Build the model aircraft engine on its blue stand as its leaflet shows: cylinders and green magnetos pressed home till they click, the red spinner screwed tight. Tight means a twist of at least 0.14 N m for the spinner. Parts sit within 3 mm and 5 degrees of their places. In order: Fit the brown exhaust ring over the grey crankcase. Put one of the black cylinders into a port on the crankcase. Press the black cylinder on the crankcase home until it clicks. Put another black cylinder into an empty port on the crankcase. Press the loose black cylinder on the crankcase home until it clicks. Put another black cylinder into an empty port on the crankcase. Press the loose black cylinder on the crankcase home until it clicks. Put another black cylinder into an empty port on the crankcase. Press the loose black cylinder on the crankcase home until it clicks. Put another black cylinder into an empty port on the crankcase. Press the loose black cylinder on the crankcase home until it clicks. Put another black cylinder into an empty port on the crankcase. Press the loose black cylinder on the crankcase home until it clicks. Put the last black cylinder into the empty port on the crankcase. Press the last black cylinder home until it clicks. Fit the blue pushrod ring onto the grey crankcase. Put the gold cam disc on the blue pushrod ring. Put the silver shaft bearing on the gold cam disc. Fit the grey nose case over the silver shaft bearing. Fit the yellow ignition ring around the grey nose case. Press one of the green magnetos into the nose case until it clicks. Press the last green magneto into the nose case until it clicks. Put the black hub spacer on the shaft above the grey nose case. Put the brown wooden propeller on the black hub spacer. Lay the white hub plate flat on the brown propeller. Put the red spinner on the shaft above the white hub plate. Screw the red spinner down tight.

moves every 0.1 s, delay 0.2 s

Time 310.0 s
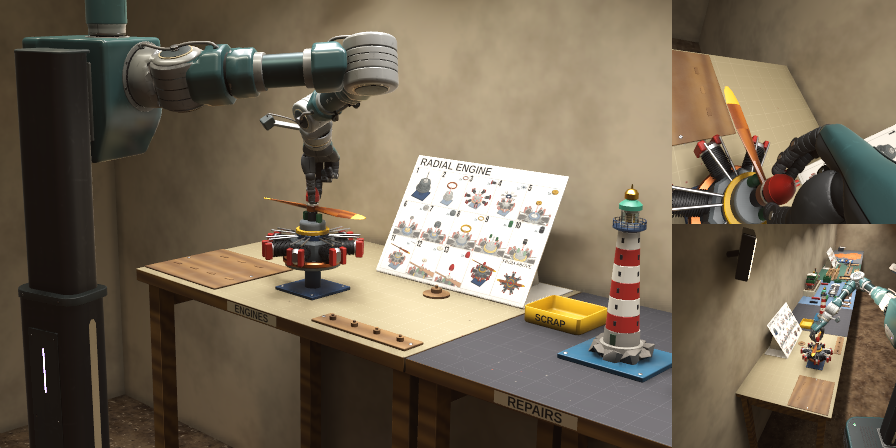C512 R485599787500600500511500599026t515526625i524566626m506567626r490541566l478539559e513523690

R499499499500544499500t502513496i498492497m500495497r500500498l501500498
R499499499500551499500t502520494i498489496m500492496r500500497
R499499500500555499500t502520494i498488496r500500497l501500497e498498556
R499498500500555499500r500500497
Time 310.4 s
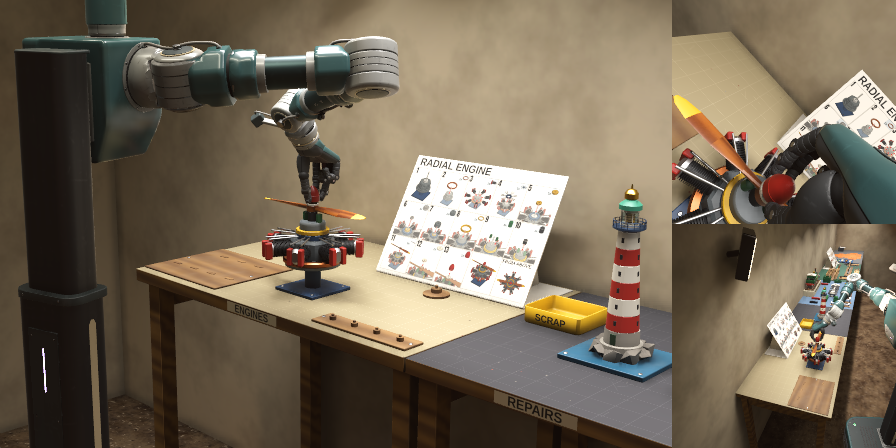C512 R486599787500600500557501582023t515527625i524565626m506565625r490541565l479539559e513525699

R499498500500555498500i498489497m499492497r500500497l500500498e490496555
R499498499500555499500r500500497l500500498
R499498499499556499500t504519494r500500497l500501498e487494541
R500498499499556499500e485485537
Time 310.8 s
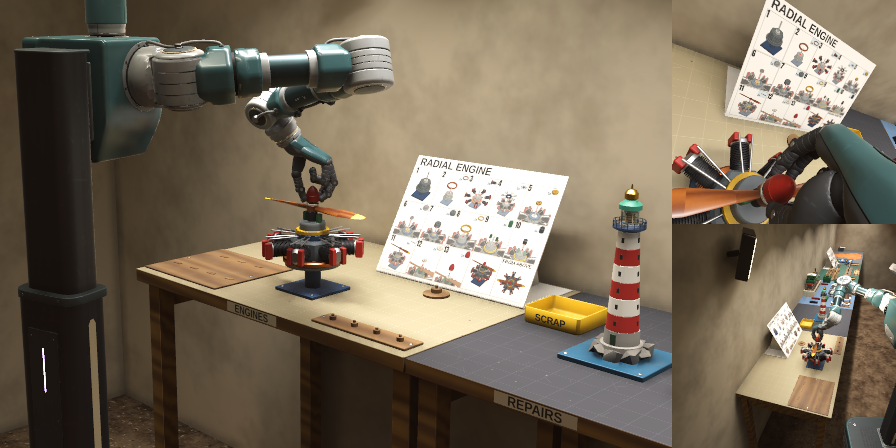C512 R485600787499600500599501516022t513527624i525564625m506565625r490541561l479540556e511525723

R500498499499555499500r500501497l500501498e485484531
R500497499500555499500e488488522
R500497499500555499500
R499498499500556500500t505520494m500493497r499501499l500501498
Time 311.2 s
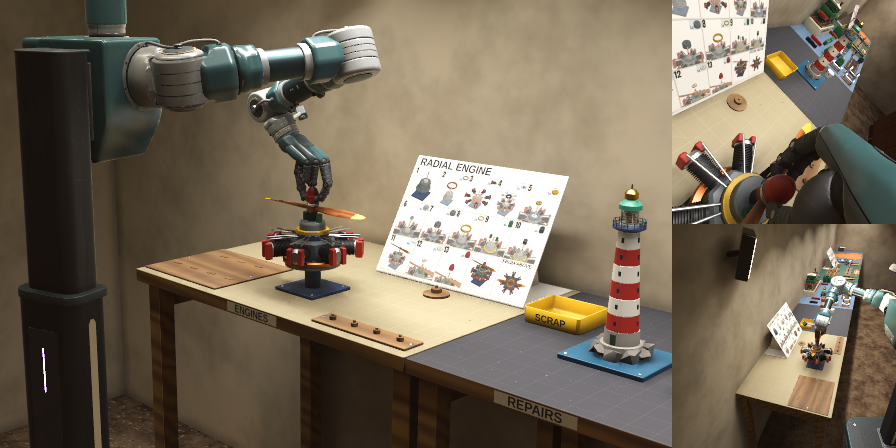C512 R485600787500600500580500440022t514527624i525564626m506564625r490541558l479541553e504521739

R499498499500556500500e502508498
R499498499501555500500
R499498499501555499500
R499498499501556500500
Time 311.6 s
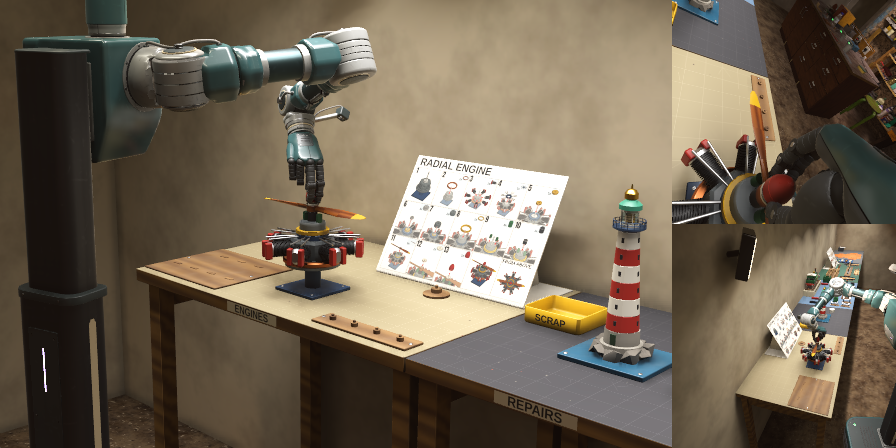C512 R485600787500600500511500401022t514527624i525564626m506564625r490542556l478542551e503522742

R499498499500556500500
R499498499500555500500
R499498498501555500500
R499498498501556500500
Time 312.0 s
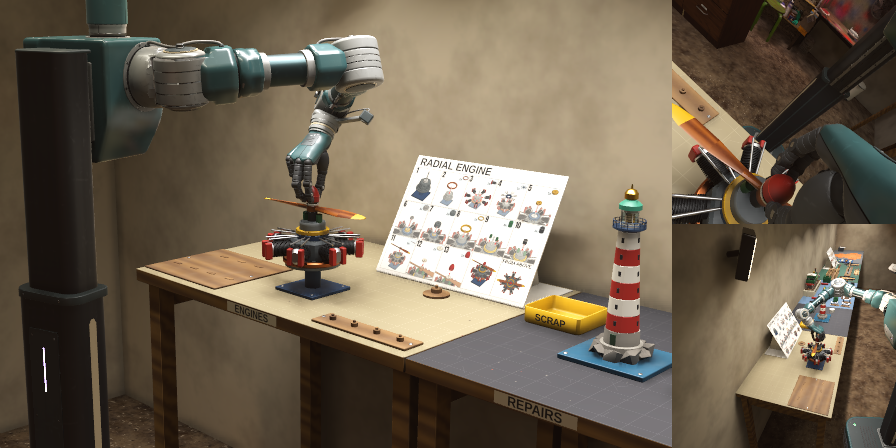C512 R485600787500600500436500423022t514527624i525564626m506564625r490542556l478542551e507526733

R499499498501556500500
R499499499501556499500
R498499499501556499500
R498499498501552500500
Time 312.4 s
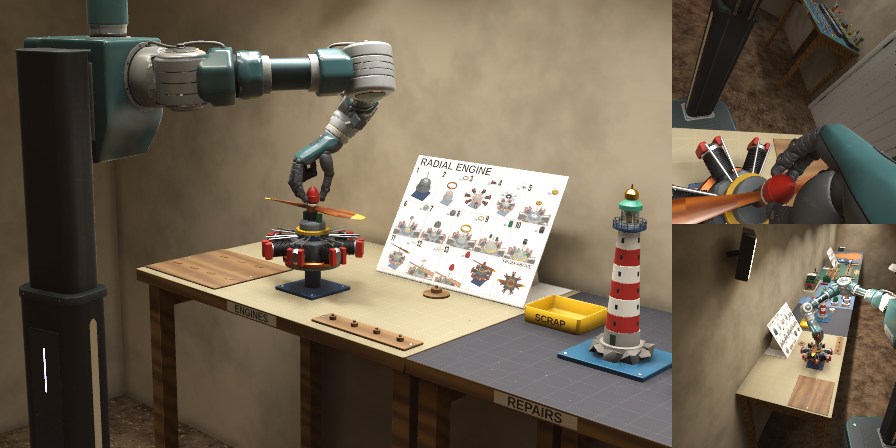C512 R485600787500600499400500494022t513527624i524564626m506564625r490542556l478542551e512527716

R498499499501533501500
R498499499501513500500
hold
Rt507520495r500501499
